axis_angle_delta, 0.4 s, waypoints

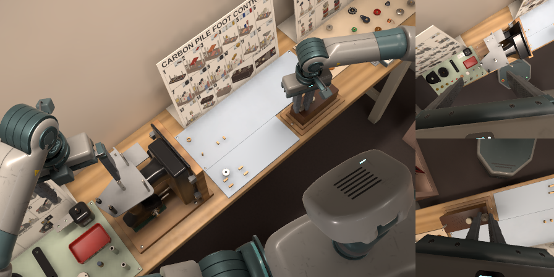R 520 -158 78, 0 0 -100, 5 100 0, 21. L 361 451 400, 0 0 -100, 0 -100 0, 128. Base. Camera -54 238 1260, 44 -7 -90, -33 -94 -9

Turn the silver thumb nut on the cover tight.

right position: 0.0 0.0 -0.1; rotation: 0.00 0.00 -1.00 57.1; gripper: 0.0
left position: 0.0 0.0 0.0; rotation: 0.70 -0.72 0.05 0.1
base: 0.0 0.0 0.0
